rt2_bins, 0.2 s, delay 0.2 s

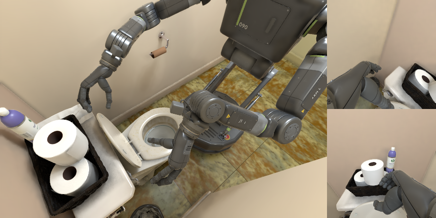R 700 -173 879, 35 55 -76, 90 -42 11, 45, tips 15 17 124, 21 77 125, 4 77 125, -12 78 122, -28 80 109. L 676 84 863, 53 -51 -68, -56 -81 17, 96, tips 15 12 123, 21 -106 124, 4 -106 125, -13 -107 122, -28 -104 102. Camera 748 189 1350, -37 -37 -85, -74 68 3

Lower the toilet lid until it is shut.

0 131 116 95 112 128 137 134 128 128 128 128 128 128 128 128 128 128 128 128 128 128 128 138 127 105 141 137 130 0 128 128 128 128 128 128 128 128 128 128 128 128 128 128 128
